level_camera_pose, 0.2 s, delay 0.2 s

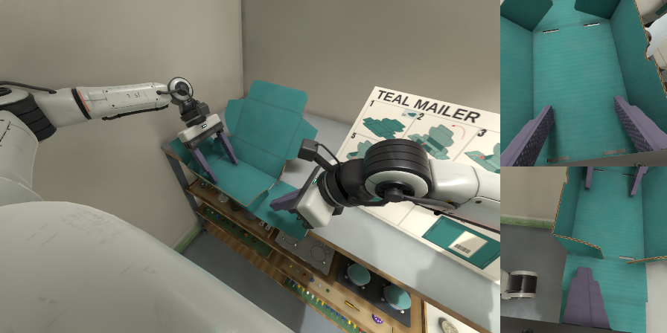R 67 369 224, -43 84 32, 59 -1 81, 0. L -87 405 385, 41 86 -30, -59 0 -81, 90. Base. Head 28 46. Camera 1224, 0 72 70, 100 0 0
R517592306457584532559499581000 L478601346541586470441500419090 B500500500 E500500

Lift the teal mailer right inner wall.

R522588305457585531559500581000 L478604346540586470441500419090
